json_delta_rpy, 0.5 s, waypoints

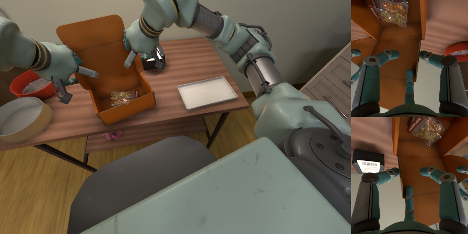R 555 -94 192, 55 32 -77, 11 89 45, 52, tips 0 -33 147, 30 17 146, -30 17 147. L 544 78 191, 59 -24 -77, -23 86 -45, 51, tips 0 33 147, 29 -17 147, -30 -17 147. Base. Camera 89 -31 482, 49 -24 -83, -44 -90 0

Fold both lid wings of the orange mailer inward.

{"right": {"position": {"x": 11.5, "y": -30.3, "z": -4.4}, "rotation": {"roll": -20.9, "pitch": -2.8, "yaw": 19.7}, "thumb": {"thumb_x": 0.0, "thumb_y": 0.1, "thumb_z": -0.8}, "index": {"index_x": 0.6, "index_y": 0.4, "index_z": -0.1}, "middle": {"middle_x": -0.6, "middle_y": -0.4, "middle_z": -0.7}}, "left": {"position": {"x": 6.5, "y": 32.1, "z": -4.2}, "rotation": {"roll": 20.8, "pitch": -0.5, "yaw": -19.3}, "thumb": {"thumb_x": 0.0, "thumb_y": 0.9, "thumb_z": 0.0}, "index": {"index_x": 0.6, "index_y": -0.3, "index_z": 0.3}, "middle": {"middle_x": 0.3, "middle_y": 0.2, "middle_z": 0.0}}, "base": {"forward": 0.0, "left": 0.2, "turn_left": 0.0}}
